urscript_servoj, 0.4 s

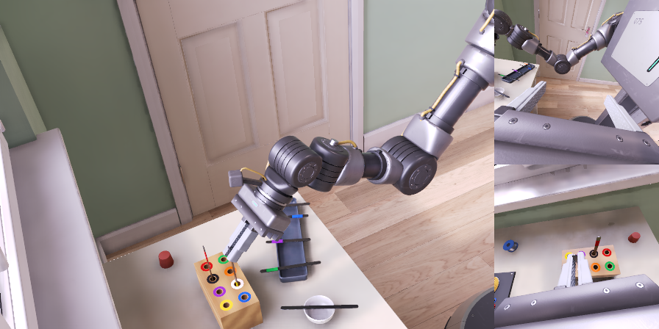R joints 40 -3 -4 85 -6 -78 6, 757 -187 160, 73 8 -68, 11 -99 0, 7. L joints 37 51 -17 133 -63 36 -108, 343 148 289, -23 -94 -27, -97 22 4, 110. Torso joints 670. Camera 922 511 948, -23 -74 -63, -91 40 -13
servoj([0.7040, -0.0513, -0.0759, 1.4870, -0.1073, -1.3674, 0.0978]) # right
rq_move(239) # right
servoj([0.6381, 0.8909, -0.3019, 2.3231, -1.1049, 0.6236, -1.8784]) # left
rq_move(0) # left
set_torso([0.670])

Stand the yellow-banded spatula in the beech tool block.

servoj([0.6676, -0.0417, -0.0890, 1.4607, -0.0999, -1.3027, 0.1009]) # right
rq_move(255) # right
